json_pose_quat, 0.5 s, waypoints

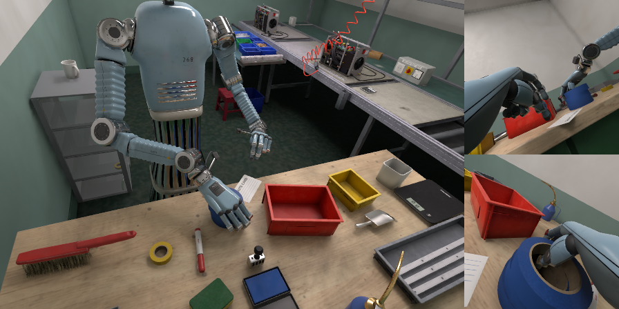R 560 82 927, 4 24 -97, 92 38 13, 12, tips 16 76 127, 25 105 127, 6 104 127, -11 98 122, -27 102 106. L 327 244 961, 65 -45 -61, -61 18 -77, 28, tips 16 -65 127, 25 -109 127, 6 -109 127, -9 -63 71, -21 -60 62. Camera 1003 -168 1596, -70 33 -63, 36 93 8
{"right": {"position": [0.560, 0.082, 0.927], "rotation": [0.051, -0.547, -0.828, -0.113], "gripper": 0.012, "thumb": [0.016, 0.076, 0.127], "index": [0.025, 0.105, 0.127], "middle": [0.006, 0.104, 0.127], "ring": [-0.011, 0.098, 0.122], "little": [-0.027, 0.102, 0.106]}, "left": {"position": [0.327, 0.244, 0.961], "rotation": [0.166, -0.494, 0.750, -0.406], "gripper": 0.028, "thumb": [0.016, -0.065, 0.127], "index": [0.025, -0.109, 0.127], "middle": [0.006, -0.109, 0.127], "ring": [-0.009, -0.063, 0.071], "little": [-0.021, -0.060, 0.062]}}

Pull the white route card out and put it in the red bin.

{"right": {"rotation": [0.050, -0.547, -0.828, -0.113], "gripper": 0.000, "thumb": [0.017, 0.081, 0.126], "index": [0.025, 0.100, 0.126], "middle": [0.006, 0.101, 0.126], "ring": [-0.011, 0.097, 0.122], "little": [-0.028, 0.102, 0.106]}, "left": {"position": [0.336, 0.236, 0.927], "rotation": [0.202, -0.366, 0.758, -0.500], "thumb": [0.016, -0.066, 0.126], "index": [0.026, -0.112, 0.128], "middle": [0.006, -0.112, 0.127], "little": [-0.020, -0.060, 0.063]}}
